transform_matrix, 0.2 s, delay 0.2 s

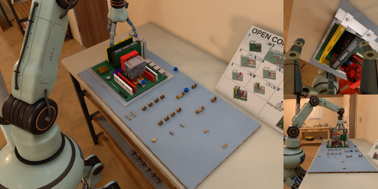R 466 252 154, -5 5 -100, 2 -100 -6, 142, tips 0 -82 147, 70 41 146, -70 41 146. Base. Camera -37 -581 726, 42 56 -71, 78 -63 -4
matrix: 0.998 0.017 -0.053 0.466 0.020 -0.998 0.055 0.252 -0.052 -0.056 -0.997 0.154; gripper: 0.142; thumb: 0.000 -0.082 0.147; index: 0.070 0.041 0.146; middle: -0.070 0.041 0.146
base: 0.000 0.000 0.000

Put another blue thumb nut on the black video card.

matrix: 0.983 0.179 -0.048 0.473 0.181 -0.982 0.048 0.222 -0.039 -0.056 -0.998 0.162; gripper: 0.109; thumb: 0.000 -0.065 0.147; index: 0.051 0.029 0.147; middle: -0.051 0.029 0.147
